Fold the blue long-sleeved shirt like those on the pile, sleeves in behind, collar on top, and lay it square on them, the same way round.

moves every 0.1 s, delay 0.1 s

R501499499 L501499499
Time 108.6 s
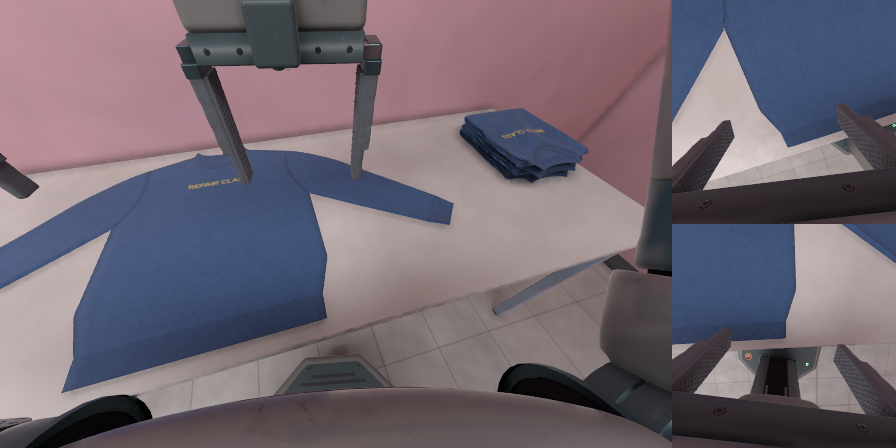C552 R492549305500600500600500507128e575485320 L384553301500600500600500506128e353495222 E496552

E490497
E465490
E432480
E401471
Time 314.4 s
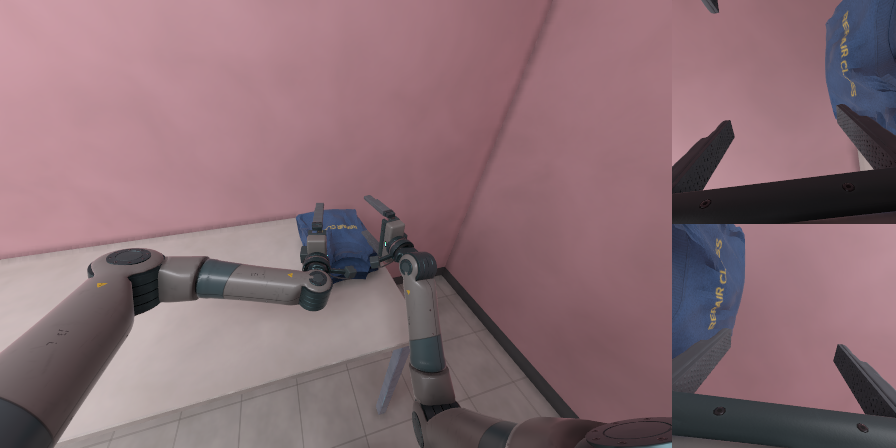C536 R531607405463505593498400504127e561661277 L490607390498505600500600495128e409582314 E486536

R534499456499502500500 L486500444499495499500e494512495
R534500458499502500500 L485500446499495499500e496513495
R529500465499502500500 L486500455e498512495
R522499474 L489500466500496500500e499510497
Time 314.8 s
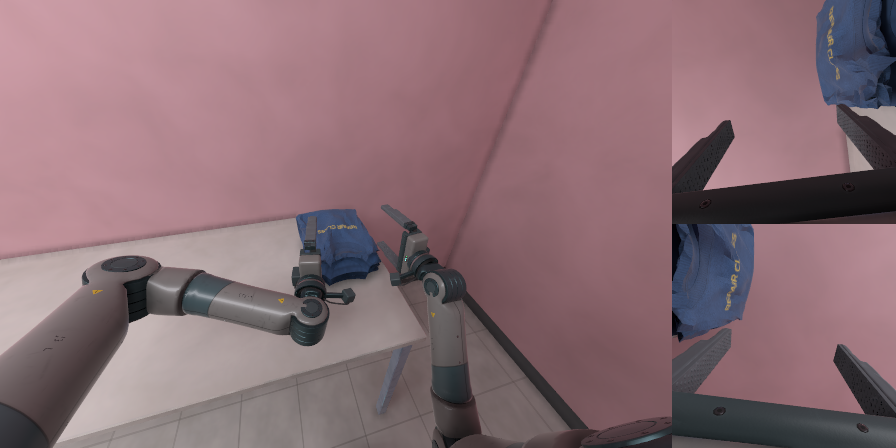C536 R543608390466506594498400506127e570663265 L485607372494507600501600493128e407586312 E486536

R513499485 L493500480e501505499
R506499493 Le502503500
L499500497
hold
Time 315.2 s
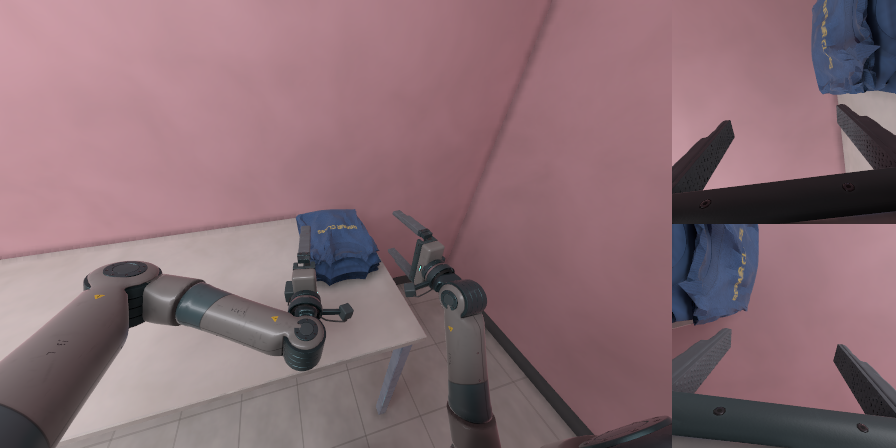C536 R547608385466507594498400506127e573664262 L483607365491507599501600493128e407587312 E486536

hold
hold
hold
hold
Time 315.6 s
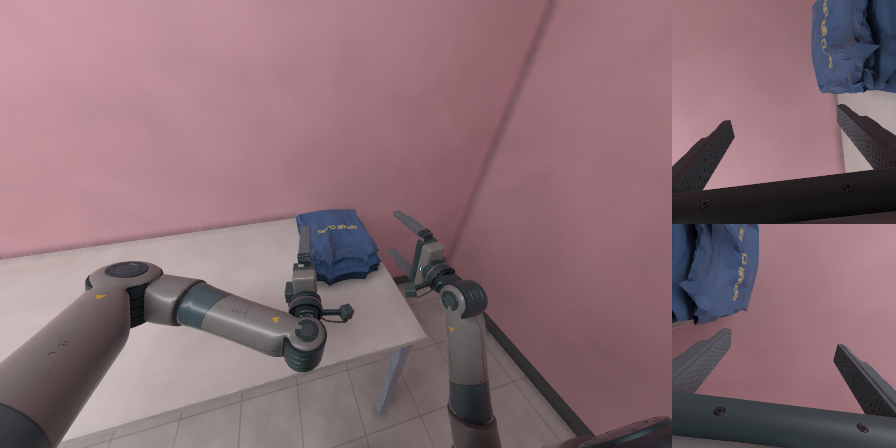C536 R547608385466507594498400506127e573664262 L483607365491507599501600493128e407587312 E486536

hold
hold
hold
hold
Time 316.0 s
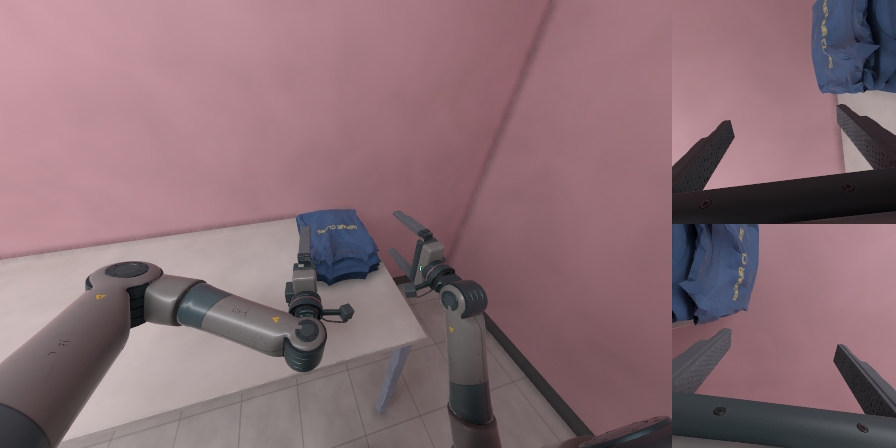C536 R547608385466507594498400506127e573664262 L483607365491507599501600493128e407587312 E486536

hold
hold
hold
hold
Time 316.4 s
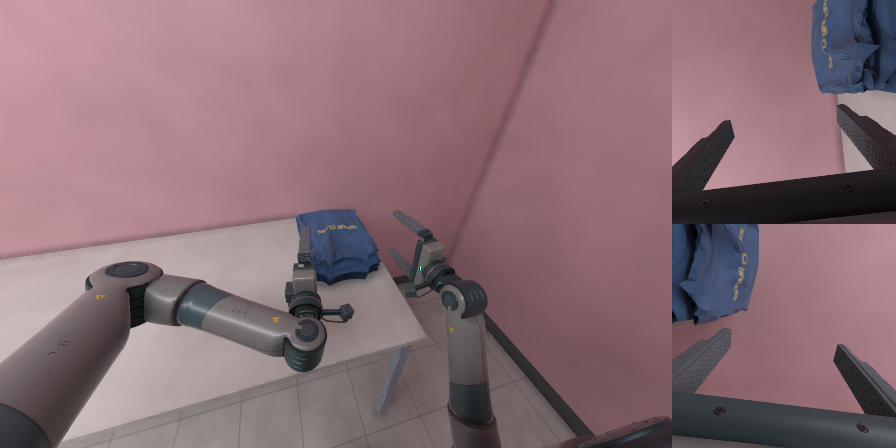C536 R547608385466507594498400506127e573664262 L483607365491507599501600493128e407587312 E486536

done
